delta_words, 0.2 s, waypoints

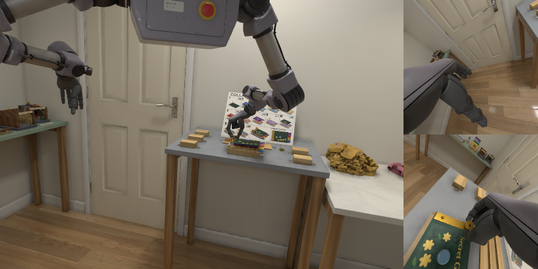R 193 322 1326, 1 100 -1, -89 1 45, 18, tips 15 30 124, 22 63 125, 5 63 125, -11 40 60, -27 38 55. L -474 184 1019, 0 100 0, 26 0 -97, 96, tips 15 12 123, 26 -105 124, 5 -106 125, -16 -106 122, -40 -102 103. Base. Camera 400, 2 24 97, 100 -7 0

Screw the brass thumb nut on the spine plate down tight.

R right 1 tipaway 1 cw 28 close 14t501514496i499492498m500492497r500501497l500501498 L right 0 tipaway 0 B500500500
